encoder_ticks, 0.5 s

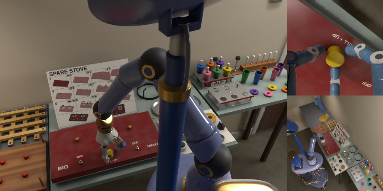R joints -55 33 6 114 -6 34 -46, 268 365 79, 0 0 -100, -38 93 0, 42, tips 0 -29 146, 25 15 147, -25 14 146. Torso joints 575. Base. Camera -416 198 948, 78 2 -63, 2 -100 -1
1422,2419,2122,3346,1974,2431,1520,42,0,-29,146,25,15,147,-25,14,146,575,0,0,2048

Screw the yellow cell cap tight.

1520,2431,2243,3345,1854,2443,1160,29,0,-22,146,18,11,147,-19,11,146,575,0,0,2048
